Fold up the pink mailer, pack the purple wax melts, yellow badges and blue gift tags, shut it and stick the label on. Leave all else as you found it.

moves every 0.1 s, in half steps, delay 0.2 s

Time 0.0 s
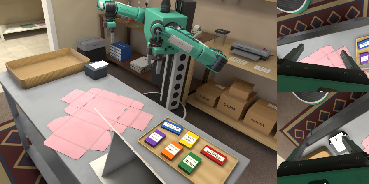C533 R458626604500600499536499407110e436584693 L527629510500600499535500406110e612615509

R500500498 L500502498
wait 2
Re500500500 Le504490501
L502500498
hold
Re500500500 Le504490501
hold
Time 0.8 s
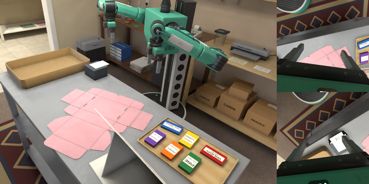C533 R458625604500600499536499407110e436584693 L527629510500600500535500406110e612613509

hold
hold
hold
R500498498 L500498498
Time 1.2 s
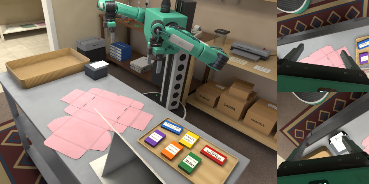C533 R458626604500600499536499407110e436584693 L527629510500600500535500406110e613612509

R500484498e500484500 L500484498e500482500
R500470498e500468500 L500470498e500466500
R502466498e500462500 L502468498e502462500
R502476498e500472500 L502476498e502472500
hold
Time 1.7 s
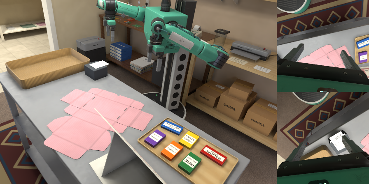C533 R458622604500600499536499407110e436580693 L527625510500600500535500406110e613609509

hold
hold
hold
hold
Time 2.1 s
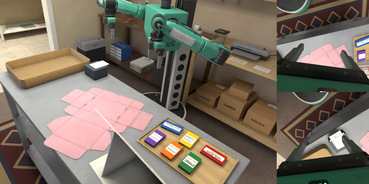C533 R458619604500600499536499407110e436577693 L527622510500600500535500406110e613605509

B500500501
R500500498 B503502507
B507505518
B511508531
B515511542
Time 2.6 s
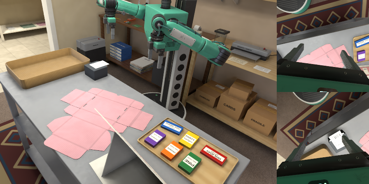C533 R459619603500600499536499407110e435577692 L528622510500600499535500406110e614605509

B518514552
B521516561
B524518568
B526519573
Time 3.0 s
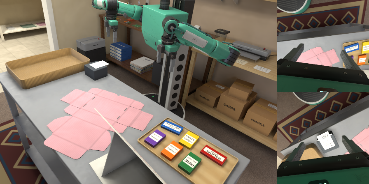C533 R463619583500600499547499412110e429577669 L544622499500600499547500411110e629605509

B526521576
B526521578
B526520575
B525519571
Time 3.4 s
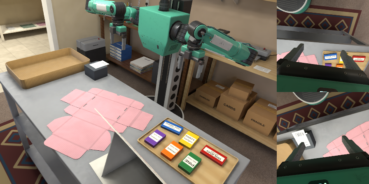C533 R477618551500600499565499424110e425577627 L574622486499600500565500424110e654605514

B523518566
B520516559
B517513550
B514510540
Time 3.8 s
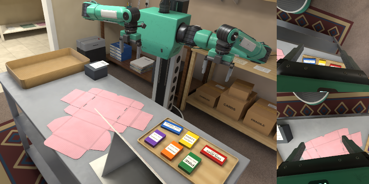C533 R497619522500600499580499440110e430577585 L606622479500600500579500439110e678605524

B510507528
B505504515
hold
hold
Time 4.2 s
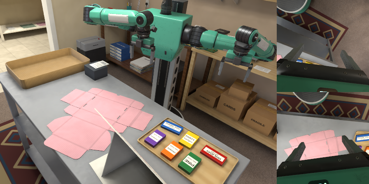C533 R512619507500600499587499451110e437577561 L626622479500600500587500450110e691605533

hold
hold
hold
hold
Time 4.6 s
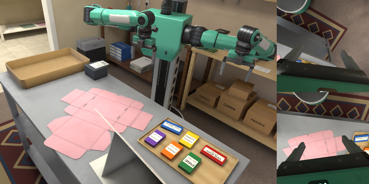C533 R513618507500600499587499451110e437577561 L626622479500600499587500450110e692605533

hold
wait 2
L498502498
L496504499500498500500
L495504497500498502500
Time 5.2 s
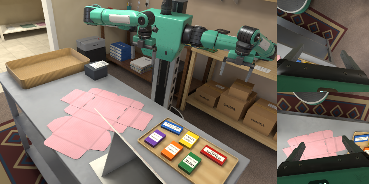C533 R513618507500600499587499451110e438577561 L626622479500600499587500450110e691605533

L495506497498498502500
L495508497498496502500
L495508497498494502500
L493508495499494504500
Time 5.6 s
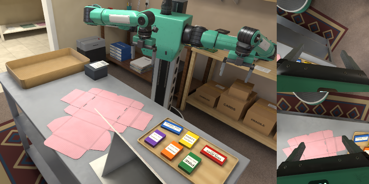C533 R513618507500600499587499451110e438577561 L626623479499600499587501451110e692605533

Re500500500 L491512496499494504500e503514506
L491514496499494506500e501518506
L491514496499494506500e501516506
L491516496499492506500e504514509
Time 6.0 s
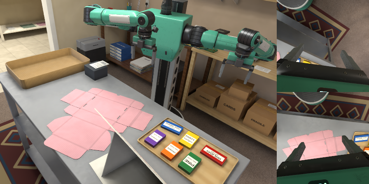C533 R513618507500600499587499451110e437577561 L625625478495600498590503456110e692607534

L489516494497492507500e504514509
L486518492498492509500e501516508
L484520493500490510500e499520504
L480520493500490510500e501522506
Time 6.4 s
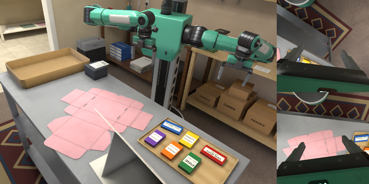C533 R513619507500600499587499451110e438577561 L623629477490599496592507461110e693610536

L479522494498490511500e501520508
L476524492498490511500e499524504
L474524491498490513500e499526504
L470524491501490514500e499530504
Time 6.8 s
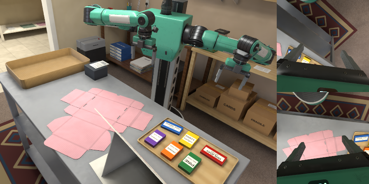C533 R513619507500600499587499451110e437577561 L620632476484599495593514467110e693613536

L468524492501492514500e494532499
L464524490499492514500e494532499
L458526492501490514500e493530497
L454524492501492516500e491534496
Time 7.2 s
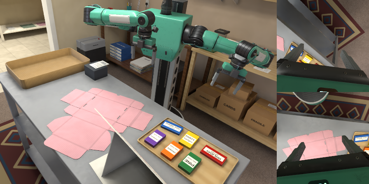C533 R513618507500600499587499451110e438577561 L615638474474596493594523474110e692619536

L450522493501492518500e486538492
L444522494501492518500e486538492
L440520495501494518500e484536489
L434518496501494518500e481536485
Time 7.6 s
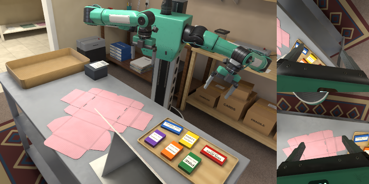C533 R513618507500600499587499451110e438577561 L604643472462592491591536481110e689627534

L430516497501494518500e478536482
L426514497501496518500e476536478
L423510500503498518500e473534475
L419506503504500520500e471534475
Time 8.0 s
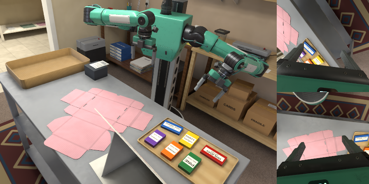C533 R513619507500600499587499451110e438577561 L590647472451586490587548486110e684633529

L421504502503502518500e471526473
L421504504503502516500e468522469
L422502506505504513500e467518465
L424502508504506509500e465514464
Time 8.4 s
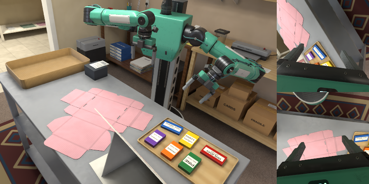C533 R513618507500600499587499451110e438577561 L576648472441580493580558487110e679637524

L428502507503508507500e464506462
L428500509503510507500e464500462
L430500509501510506500e462496460
L433498510500512502500e462490458
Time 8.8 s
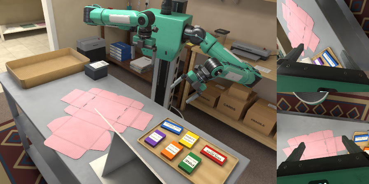C533 R513618507500600499587499451110e438577561 L560649474435576497575564486110e671640516

L433498512500512500500e459486457
L435496512498510500500e460482459
L437498514498510498500e462476458
L441498513498512498500e462470460
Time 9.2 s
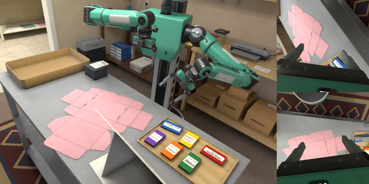C533 R513618507500600499587499451110e438577561 L545648476433574504572566480110e662639506

L443496513495512497500e460466461
L447498512495510495500e462462462
L451498511495510493500e463458464
L457498508493508493500e464454468
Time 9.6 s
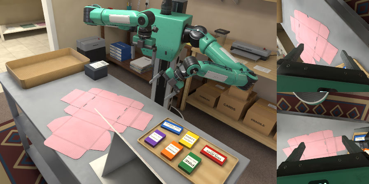C533 R513618507500600499587499451110e438577561 L531647480435576508571564472110e651631495

L461500507492508491500e464454470
L466500504492506491500e469448473
L470500502490506492500e471444477
L475500498490506490500e470444479
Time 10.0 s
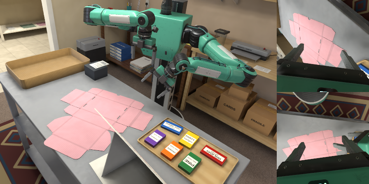C533 R513619507500600499587499451110e438577561 L522647482440580508573558464110e643621489

L480502493490504490500e472440483
L484502491490502490500e477438486
L490500488488502488500e477440488
Re500498500 L493498483488500488500e480442491
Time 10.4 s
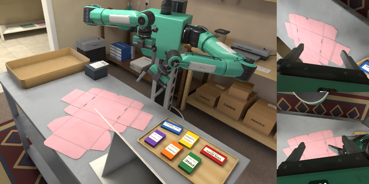C533 R513619507500600499587499451110e438577561 L518647481446584504575550457110e637608485

L496498480488500490500e481444495
L500500478488500490500e486442499
L504498477488498488500e486442501
L505496475490496488500e488446502
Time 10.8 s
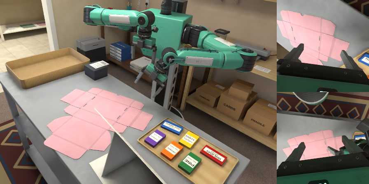C533 R513618507500600499587499451110e438577561 L517646478452588497578541453110e634599484

L509494472490496490500e491444506
L511492472488496492500e491446508
L513492471488496492500e494452509
L515492471488496490500e494454509
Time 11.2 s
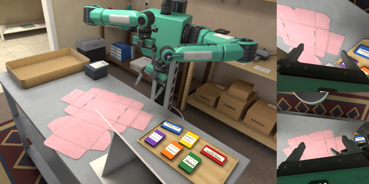C533 R513618507500600499587499451110e438577561 L518645473460591489582530452110e631586484

L515490471490496492500e496456511
L515488471491496494500e496460511
L515490473491496494500e496464511
L516490475491494494500e496466511
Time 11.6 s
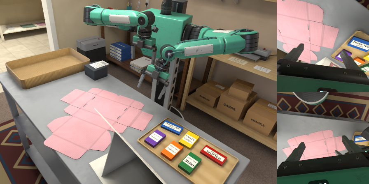C533 R513618507500600499587499451110e438577561 L522643467466592480585521452110e630576486

L516490475493494493500e496468511
L514490477493496495500e502470512
L512490479493496495500e500474510
L511492484495496497500e502478510
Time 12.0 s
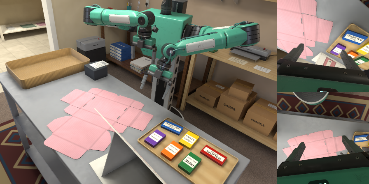C533 R513618507500600499587499451110e438577561 L525640461471592473588514454110e630569489

L510492486495498497500e501482508
L508496488497498496500e501486506
L504496491498498498500e499488506
L503500493498498498500
